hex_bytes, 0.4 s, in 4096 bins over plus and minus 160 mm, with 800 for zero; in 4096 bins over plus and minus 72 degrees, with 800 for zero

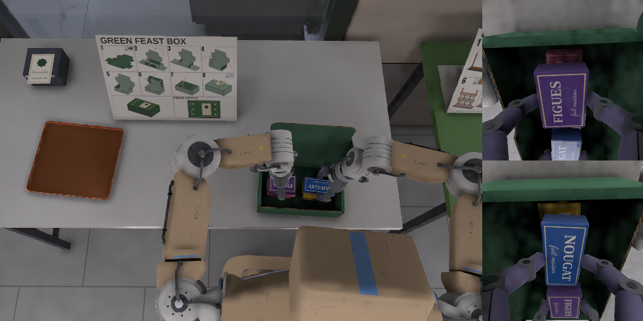R 246 1208 358, -27 96 3, -12 -1 -99, 39, tips 0 -28 146, 0 28 146. L 133 1209 365, 13 99 -2, 6 1 100, 49, tips 0 33 146, 0 -33 146. Base. Camera 1297, 1 94 34, 100 -1 0

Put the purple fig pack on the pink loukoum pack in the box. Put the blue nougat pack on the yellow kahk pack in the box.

8567E2966800800800CF280080080080080080083081B97E800800800B92800800800800800800800800800
